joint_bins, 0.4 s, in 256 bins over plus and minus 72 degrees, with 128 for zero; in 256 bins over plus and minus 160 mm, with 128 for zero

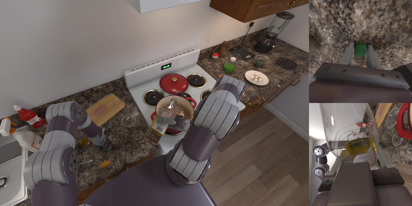R joints 64 33 60 96 -112 -81 66, 311 -237 1153, 64 76 -11, 14 -26 -95, 76. L joints -15 66 16 92 -1 6 150, 421 93 924, 0 0 -100, -72 -69 0, 35. Torso joints 936. Camera 8 -37 1803, 53 -28 -80, -47 -88 0

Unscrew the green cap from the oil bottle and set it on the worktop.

128 128 128 128 128 128 128 198 128 128 128 128 128 128 128 69 128
